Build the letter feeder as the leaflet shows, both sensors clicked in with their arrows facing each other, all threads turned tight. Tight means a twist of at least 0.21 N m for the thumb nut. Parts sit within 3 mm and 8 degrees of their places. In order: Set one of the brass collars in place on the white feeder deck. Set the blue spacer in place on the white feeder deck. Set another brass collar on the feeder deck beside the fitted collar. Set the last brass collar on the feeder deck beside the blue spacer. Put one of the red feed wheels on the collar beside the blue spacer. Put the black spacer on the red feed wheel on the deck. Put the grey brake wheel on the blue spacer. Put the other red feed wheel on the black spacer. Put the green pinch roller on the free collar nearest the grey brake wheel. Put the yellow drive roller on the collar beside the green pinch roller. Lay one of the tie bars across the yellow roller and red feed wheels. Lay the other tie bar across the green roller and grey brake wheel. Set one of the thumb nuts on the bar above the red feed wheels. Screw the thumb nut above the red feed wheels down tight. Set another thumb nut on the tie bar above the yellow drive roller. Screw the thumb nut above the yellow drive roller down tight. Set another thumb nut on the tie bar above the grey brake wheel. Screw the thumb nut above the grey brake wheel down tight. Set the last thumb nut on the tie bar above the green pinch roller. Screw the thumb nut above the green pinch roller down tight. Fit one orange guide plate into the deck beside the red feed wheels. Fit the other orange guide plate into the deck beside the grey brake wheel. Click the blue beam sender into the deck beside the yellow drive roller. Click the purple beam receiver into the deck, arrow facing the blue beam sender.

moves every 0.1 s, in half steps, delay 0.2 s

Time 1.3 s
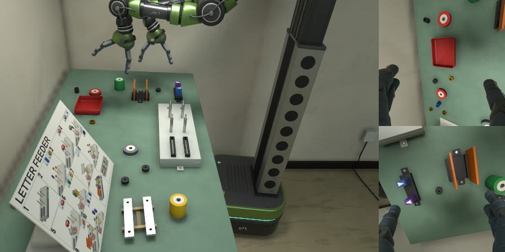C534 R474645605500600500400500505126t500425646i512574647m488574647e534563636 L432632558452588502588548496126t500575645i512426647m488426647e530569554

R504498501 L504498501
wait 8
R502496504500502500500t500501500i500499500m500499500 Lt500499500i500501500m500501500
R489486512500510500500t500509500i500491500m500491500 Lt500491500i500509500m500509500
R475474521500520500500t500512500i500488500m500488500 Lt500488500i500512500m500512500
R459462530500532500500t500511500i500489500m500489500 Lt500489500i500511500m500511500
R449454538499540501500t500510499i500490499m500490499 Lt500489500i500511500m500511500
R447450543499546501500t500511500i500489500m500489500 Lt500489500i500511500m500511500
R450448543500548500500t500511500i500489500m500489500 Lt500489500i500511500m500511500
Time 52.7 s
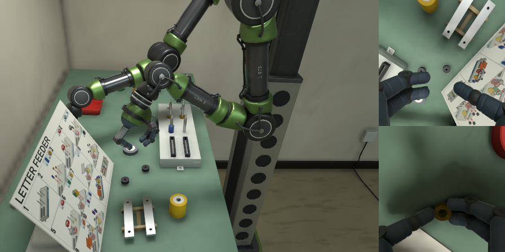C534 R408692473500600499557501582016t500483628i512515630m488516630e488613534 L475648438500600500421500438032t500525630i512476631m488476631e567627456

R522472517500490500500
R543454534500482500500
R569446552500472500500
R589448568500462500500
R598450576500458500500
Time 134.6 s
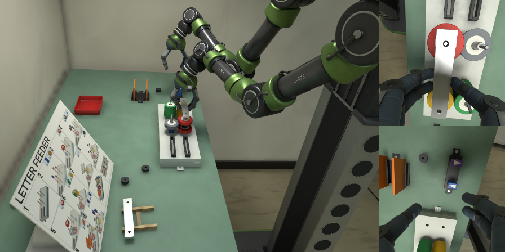C534 R497647597500600500594500534063t500460645i512539647m488539647e563621537 L511659524504600498400504491021t500520644i512482646m488482646e567606451

L503516497
hold
hold
L501500499
hold
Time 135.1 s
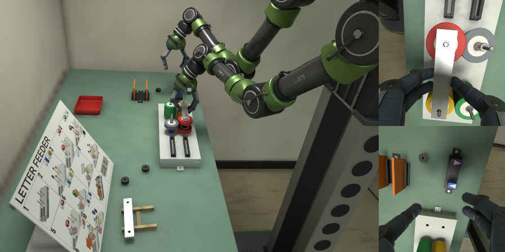C534 R497647597500600500594500534063t500460645i512539647m488539647e563621537 L511662524504600497400504491021t500520644i512482646m488482646e567606450

hold
hold
Lt500493498i500506498m500506498
L503494500t500499500i500501500m500501500
Lt500501500i500498500m500498500
L503488497t500503500i500497500m500497500
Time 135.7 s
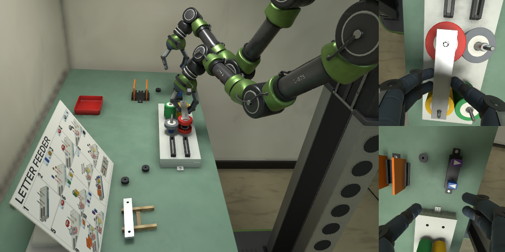C534 R497647597500600500594500534063t500460645i512539647m488539647e563621537 L511662524504600497400504491022t500520645i512481646m488481646e567606451

L501468493t500503500i500496500m500496500
L499446483t500509500i500492500m500491500
L488446451500498500500i500491500m500491500
L476462416501498501500
L468488387501496501500t500503501
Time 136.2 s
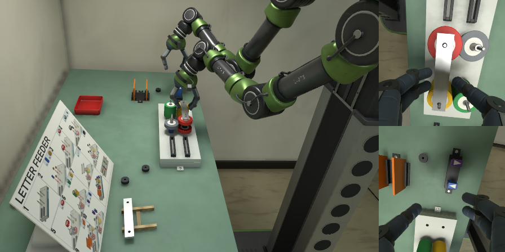C534 R497647597500600500594500534063t500460645i512539647m488539647e563621537 L511655522504600498400504491038t500528645i512474646m488473647e568607449

L465508376500496503500
L465520373500496503500m500499500
L465526373
L465526373500498503500
L463526371500496503500
